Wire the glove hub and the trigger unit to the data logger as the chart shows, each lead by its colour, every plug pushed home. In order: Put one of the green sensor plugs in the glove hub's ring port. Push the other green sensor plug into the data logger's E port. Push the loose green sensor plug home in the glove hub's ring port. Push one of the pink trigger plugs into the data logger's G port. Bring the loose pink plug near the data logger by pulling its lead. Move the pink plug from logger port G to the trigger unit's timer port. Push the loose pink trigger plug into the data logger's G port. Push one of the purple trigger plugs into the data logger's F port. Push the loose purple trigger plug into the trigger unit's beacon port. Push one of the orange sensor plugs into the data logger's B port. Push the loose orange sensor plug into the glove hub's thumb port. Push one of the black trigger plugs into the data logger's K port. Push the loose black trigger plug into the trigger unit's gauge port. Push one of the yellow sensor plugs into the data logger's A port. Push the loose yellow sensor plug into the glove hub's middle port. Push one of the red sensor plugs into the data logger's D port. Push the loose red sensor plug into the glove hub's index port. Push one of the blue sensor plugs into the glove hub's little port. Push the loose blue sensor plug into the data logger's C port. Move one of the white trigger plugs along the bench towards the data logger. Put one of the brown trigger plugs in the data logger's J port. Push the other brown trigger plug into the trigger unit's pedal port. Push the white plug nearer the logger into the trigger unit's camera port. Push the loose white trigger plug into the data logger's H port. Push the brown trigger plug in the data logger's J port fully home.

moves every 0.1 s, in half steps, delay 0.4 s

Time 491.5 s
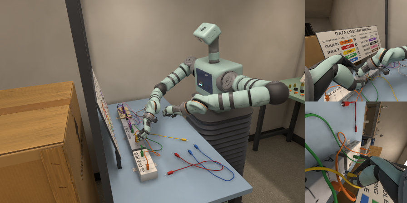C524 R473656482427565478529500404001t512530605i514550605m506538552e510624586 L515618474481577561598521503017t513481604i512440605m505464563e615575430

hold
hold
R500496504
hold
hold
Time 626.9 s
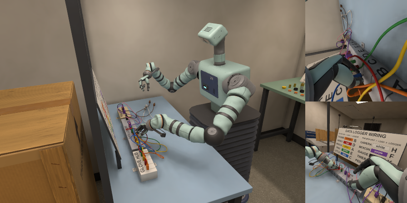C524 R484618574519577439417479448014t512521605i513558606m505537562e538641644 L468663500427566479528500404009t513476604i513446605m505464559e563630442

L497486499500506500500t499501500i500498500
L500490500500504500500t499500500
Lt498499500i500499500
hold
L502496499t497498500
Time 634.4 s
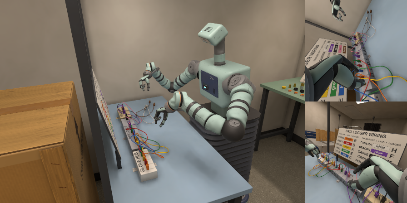C524 R484618574519577439417479448014t512521605i513558606m505537562e538641644 L504636487475596488569509428014t512479605i512442606m506464562e578609421

L517472447545464484500
L525470446546464490500
L533468443547464494500
L537466444546466496500
L539468447540472498500
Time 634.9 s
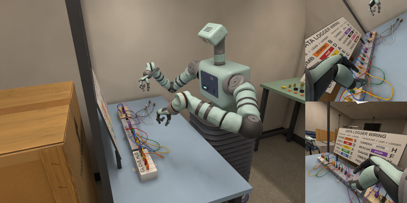C524 R484618574519577439417479448014t512521605i513558606m505537562e538641644 L508628474495597525592515462014t512479605i512442606m506464562e592603415

L534474458531478502500
L525482472520484502500
L514490486512492502500
L507496495
hold
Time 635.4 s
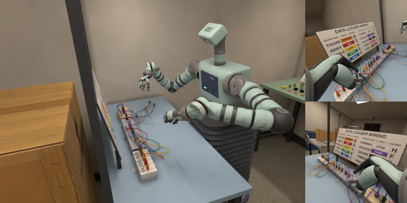C524 R485618574519577439417479448014t512521605i513558606m505537562e538641644 L517620461485580558598520498014t512479605i512442606m506464562e616595412

hold
hold
hold
hold
B498502500
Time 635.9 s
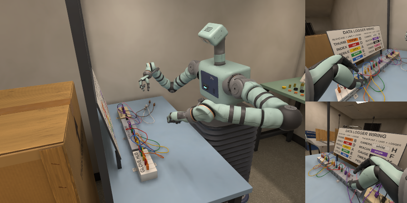C524 R484618574519577439417479448014t512521605i513558606m505537562e538641644 L519619459482577561598521502014t512479605i512442606m506464562e620594412

B490508500
B479516499
L514494497 B469524499
B461530499
B456534498
B454536498
B454536499
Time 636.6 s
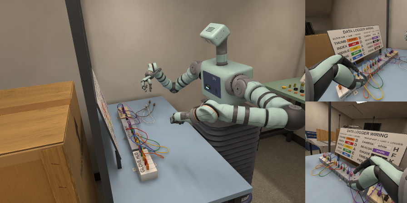C524 R493619571519577439417480449014t512521605i513558606m505537562e548641641 L527619456483577561598520502014t512479605i512442606m506464562e631593409

B457534499
B462530498
B470523499
B479515500
B490507500
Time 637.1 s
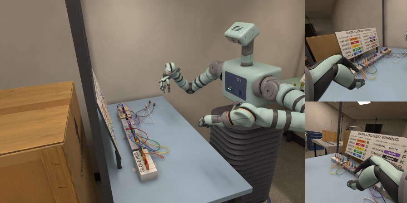C524 R524618559518577439417479449014t512521605i513558606m505537562e578641629 L558618444483577562598521502014t512479605i512442606m506464562e658594397

hold
hold
hold
hold
hold
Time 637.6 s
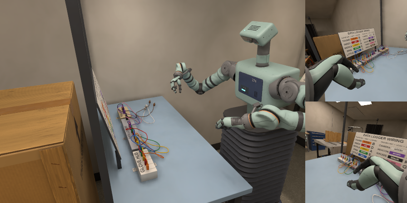C524 R536618556518577439416479449014t512521605i513558606m505537562e589641625 L569618440482577561598521502014t512479605i512442606m506464562e669594393

hold
hold
hold
R492504512503502501500t500498500i500501500
R485510528505504502500
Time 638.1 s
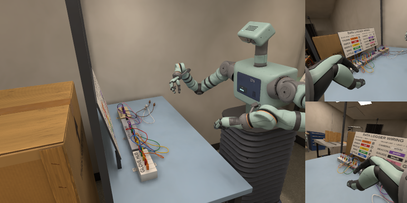C524 R536618556518577439416479449014t512521605i513558606m505537562e589641625 L569618440483577561598521501014t512479605i512442606m506464562e669594393

R472520548509506501500
R456532566513508501500e506496508
R443540582517510504500e504498505
R437546589519512505500e500496506
R436548591523514503500e495492504
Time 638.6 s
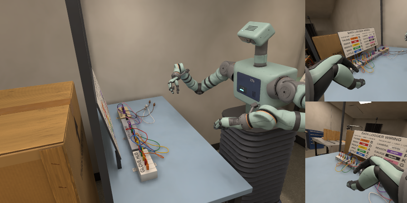C524 R531621562516580442415481451016t512519605i513559606m505537562e590641627 L568618440483577562598521501014t512479605i512442606m506464562e669594393

R437548593525516503500e490490502
R437546595528518504500e485490500
R437546595529518503500e479488496
R438544591529516501500e475486491
R441544587527514502500
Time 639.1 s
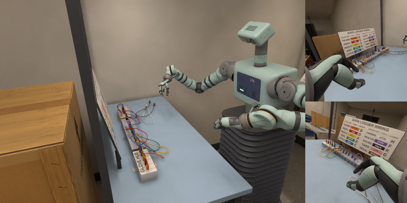C524 R513635586508589456410487458016t512519605i513559606m505537562e590639628 L568618440483577561598521501014t512479605i512442606m506464562e669594393

R445542581524514501500
R447538576520512502500
R452534572518510501500
R456530566516508502500
R461528557513506501500
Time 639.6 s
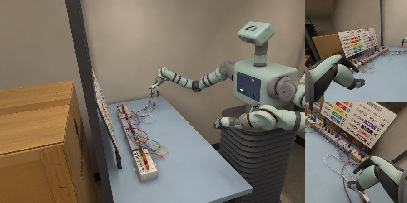C524 R496648612504597477405496468016t512519605i513559606m505537562e583635627 L568618440483577561598521501014t512479605i512442606m506464562e669594393

R467524550512506502500
R476514536510506503500
R485506521507504501500
R494502511
hold
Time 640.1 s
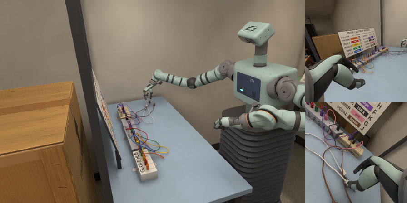C524 R484658629503599488403500474016t512519605i513559606m505537562e574626624 L568618440483577561598521501014t512479605i512442606m506464562e669594393

hold
hold
hold
R502496499
hold
hold
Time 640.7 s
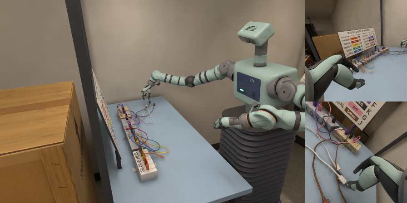C524 R482659633502600491403500475016t512519605i513559606m505537562e572624623 L568618440483577561598521501014t512479605i512442606m506464562e669594393

hold
hold
R503496497
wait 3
R504508498
R505522496
R507538491
R506550489
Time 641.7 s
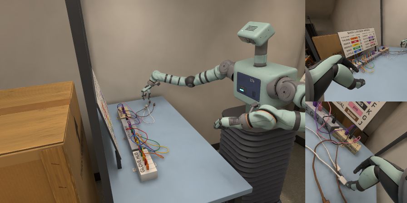C524 R482659632502600491403500475016t512519605i513559606m505537562e572624623 L568618440483577561598521501014t512479605i512442606m506464562e669594393

R504544494
R505534496502498499500
R504520498
R503510501
hold
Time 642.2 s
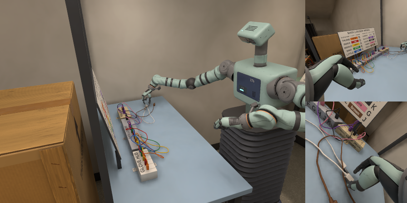C524 R482670630502600491403500475016t512519605i513559606m505537562e573628621 L568618440483577561598521501014t512479605i512442606m506464562e669594393

hold
hold
Rt500503500i499499500
Rt500507500i500494500
hold
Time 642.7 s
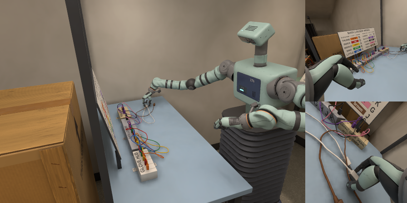C524 R483674630503600492403500475016t512519605i513559606m505537562e573629621 L568618440483577561598521501014t512479605i512442606m506464562e669594393

Rt500506500i500493500
Rt500507499i500499499
Rt500506499
Rt500503499i501495499
Rt501511496i502485496m500500499
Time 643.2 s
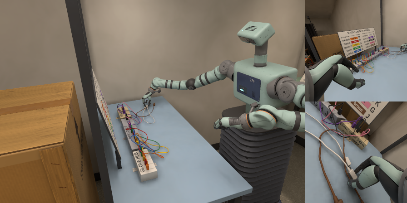C524 R483674630503600492403500475008t513525605i513554606m505537562e573629621 L568618440483577561598521501014t512479605i512442606m506464562e669594393

Rt502519492i504477492m500500497
Rt502520492i504477491
Rm500500497
R502494499t503515495i500482493m500500497
R502488499t503509497i500488496
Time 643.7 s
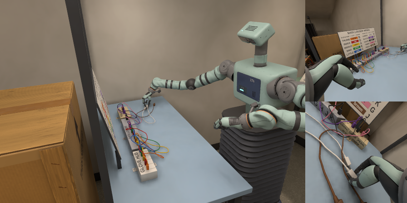C524 R483674630503600492403501475003t513529604i514552605m505537561e573629621 L568618440483577561598521501014t512479605i512442606m506464562e669594393

R508478494501502502500m500500497
R519470488501504502500
R536470477498506501500t502512496i502487496m500500497
R553476461498510501500t502515495i503485495e555548512
R566482449500512500500t502517494i503483493m500500498
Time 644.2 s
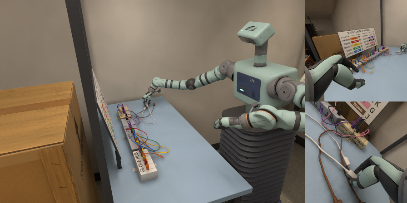C524 R483672630502600493403500475003t511529604i513551605m506537557e574630621 L568618440483577561598521501014t512479605i512442606m506464562e669594393

R571484442499514498500t503519493i504480492m500501498
R569486437497516499500t503521491i503478490
R565488432497516499500t504523490i505477489
R562490429499516498500e539534484
R558494426499516498500e531534476
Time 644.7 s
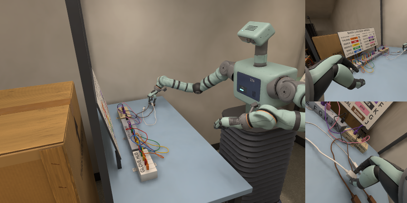C524 R497666618501600493401500485003t510529604i513551605m506537554e590642625 L568618440483577561598521501014t512479605i512442606m506464562e669594393

R552496422497516499500e523532471
R546496418497518499500
R540498414499518498500
R535502412499518498500
R528504411499518498500
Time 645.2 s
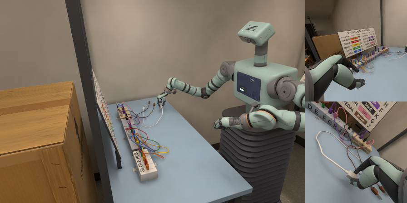C524 R514664598499600492400499502002t509530604i513551605m506538553e601652621 L568618440483577561598521501014t512479605i512442606m506464562e669594393

R521504409500518500500
R513508410500518500500
R507510411499516498500
R502512415499514498500
R498514421498514501500e485502441
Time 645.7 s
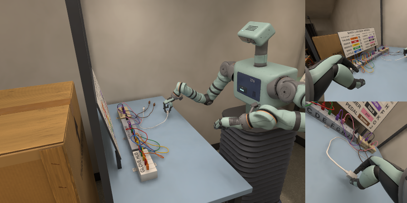C524 R522665574498600492402499520002t509530604i513551605m506538553e601659605 L568618440483577561598521501014t512479605i512442606m506464562e669594393

R497516441498512501500e484496467
R499520466500506500500
R500520485500502500500
R500514496
R501508502t504515494i503483493
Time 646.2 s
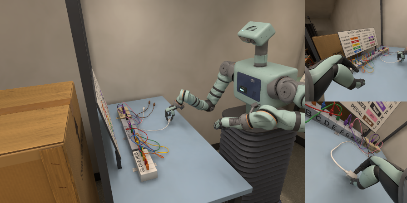C524 R522670551498600492406500534002t509530604i513551605m506538553e598661588 L568619440483577562598521501014t512479605i512442606m506464562e669594393

Rt504509497i502489496
hold
Rt504511497
Rt503511497
hold
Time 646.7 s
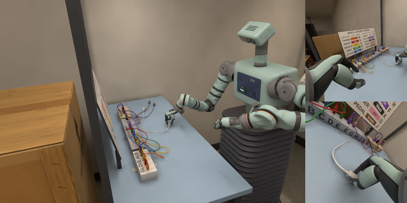C524 R522674549498600493406500535003t509529604i513551605m506538553e598661587 L568618440483577562598521501014t512479605i512442606m506464562e669594393

hold
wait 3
R500498504
hold
hold
Rt502511497i502490497
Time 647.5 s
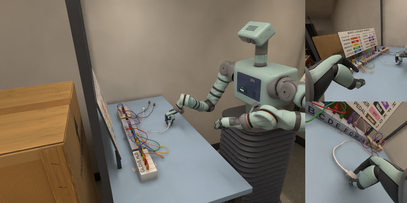C524 R522674549498600493406500535004t510528604i513551605m506538553e598661588 L568619440483577562598521501014t512479605i512442606m506464562e669594393

Rt501505499i501495499
Rt500499500i499500500
Ri499501500
Rt500498500i499501500
Rt500498500i500502500
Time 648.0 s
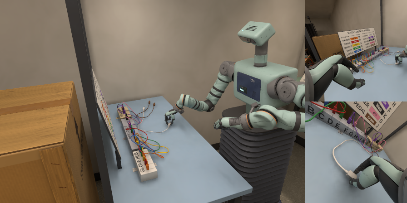C524 R522674549498600493406500535004t510528604i514551606m506538553e598661588 L568619440483577562598521501014t512479605i512442606m506464562e669594393

Rt500497500i500503500
Rt501494500i500506499m500500503
Rt502495500m500499506
Rt502496500i500504500m500499504
Rt502498500m500500505
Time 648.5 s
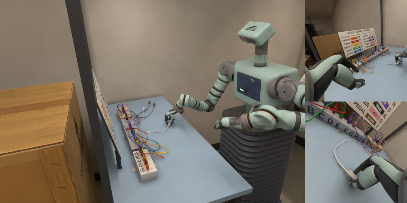C524 R522674549498600493406500535008t510525604i513554606m506538553e598661588 L568619440483577562598521501014t512479605i512442606m506464562e669594393

Rm500500505
hold
Rm500500502
Rm500500501
R503494501
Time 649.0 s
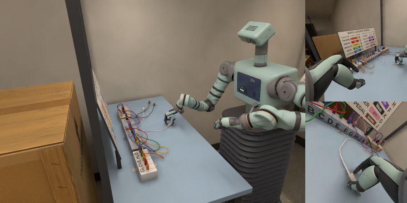C524 R522674549498600492406500535016t512520604i513560606m506537560e598661588 L568619440483577562598521501014t512479605i512442606m506464562e669594393

R503490501
R501478502
R501462502e485494491
R501450502e476490495
R501444502e473488492
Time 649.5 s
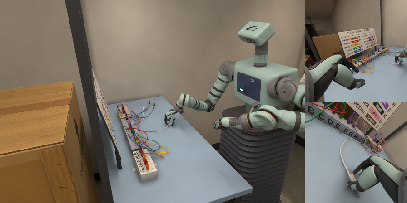C524 R522673549497600492406500535016t512520604i513560606m506537562e598661587 L568619440483577562598521501014t512479605i512442606m506464562e669594393

R501452502e477490490
R501466502e482492494
R501480502e490494497
Re496498500
hold
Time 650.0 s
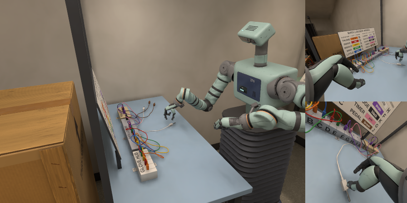C524 R522661549497600492406500535016t512520604i513560606m506537562e592659585 L568619440483577562598521501014t512479605i512442606m506464562e669594393

hold
hold
R502498504
R500494515498500501500
R494490533
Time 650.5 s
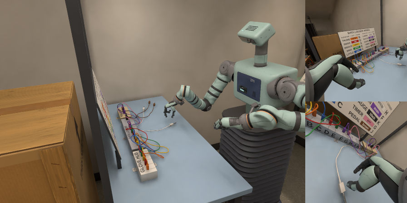C524 R522659549497600492406500535016t512520604i513560606m506537562e591658584 L568619440483577562598521501014t512479605i512442606m506464562e669594393

R487484557496496502500
R482478583494494502500e494490565
R477476602493494503500e497484581
R473474613491492504500e502480584
R474478617491492504500e508478583
R475484618491492504500
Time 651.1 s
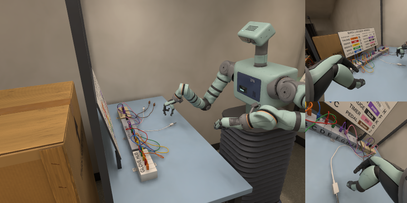C524 R520656558497599490405500533016t512520604i513560606m506537562e591657593 L568619440483577562598521501014t512479605i512442606m506464562e669594393

R473490619491490504500
R473496617490490502500
R474502615488490503500
R474504610489490505500e506480534
R478508604493492503500e499482524
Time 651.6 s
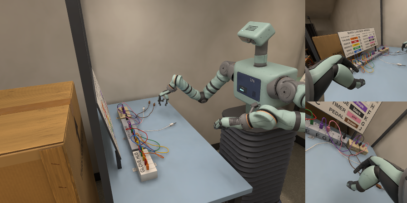C524 R512651590495598481403500525016t512520604i513560606m506537562e593651616 L568618440483577562598521501014t512479605i512442606m506464562e669594393

R481512595494494502500e492480518
R481518586494496502500
R481520581496496502500
R484520571498496501500
R488516559498498501500
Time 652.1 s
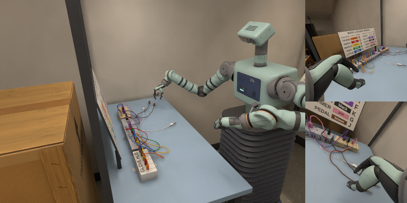C524 R505653620496596471401500515016t512520604i513560606m506537562e594644626 L568618440483577561598521501014t512479605i512442606m506464562e669594393

R492512542
R495506524500500500500
R499502509
hold
hold
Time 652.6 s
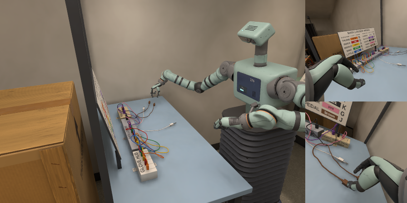C524 R500658640496594466401500512016t512520604i513560606m506537562e590638629 L568618440483577561598521501014t512479605i512442606m506464562e669594393

hold
hold
hold
hold
hold
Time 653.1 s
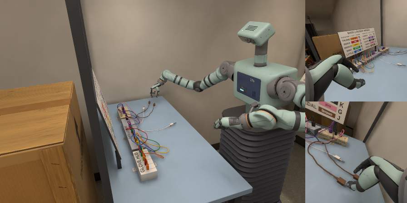C524 R499659642496594467401500512016t512520604i513560606m506537562e589638629 L568618440483577561598521501014t512479605i512442606m506464562e669594393

hold
hold
R502496499
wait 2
R502504495
R501514491
R498528486500502500500
R499538481
R499540481500502500500
R498536486
R501528491500502500500
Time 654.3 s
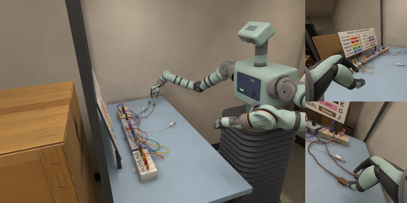C524 R499662640496594467401500512016t512520604i513560606m506537562e590639628 L568618440483577561598521501014t512479605i512442606m506464562e669594393

R503520497
R502514499
R500506500
R502500499
R503498501
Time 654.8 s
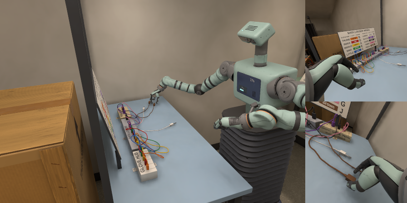C524 R498672637496594467401500514016t512520604i513560606m506537562e591643625 L568618440483577561598521501014t512479605i512442606m506464562e669594393

hold
hold
Rt500502500i500496500
Rt500504500i500494500
Rt500504500i500494500
